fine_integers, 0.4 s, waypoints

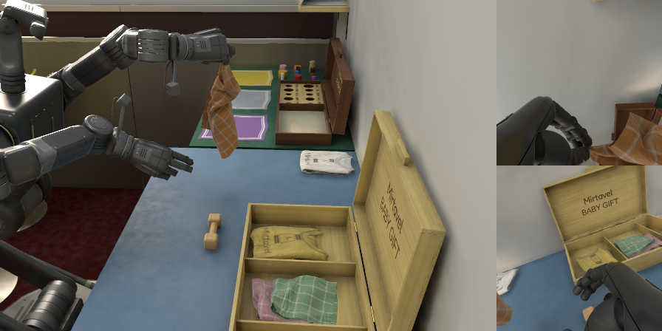R 521 -121 991, 41 67 -62, 85 -52 0, 47, tips 15 16 124, 23 78 125, 6 78 125, -10 40 66, -22 39 60. L 624 36 1215, 17 88 -45, -96 6 -26, 0, tips 13 -38 125, 24 -49 125, 7 -51 125, -10 -43 56, -22 -42 51. Base. Camera 796 -1199 1561, -8 88 -47, 100 8 -1
52114,-12054,99072,-21804,-12197,-10517,4677,1485,1590,12426,2333,7760,12542,640,7773,12534,-1001,4036,6610,-2156,3880,5968,62394,3561,121498,-15581,14101,6668,0,1289,-3828,12488,2363,-4895,12504,690,-5101,12549,-979,-4302,5585,-2176,-4153,5074,0,0,0

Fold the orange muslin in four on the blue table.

52135,-12045,99064,-21799,-12201,-10523,4673,1497,1603,12436,2365,7689,12534,634,7795,12522,-1009,4016,6542,-2133,3901,5979,63049,2219,121634,-14430,12858,7535,0,1658,-5608,11869,2138,-4212,12237,576,-4318,12176,-990,-4326,5571,-2139,-4155,5070,-2,6,0
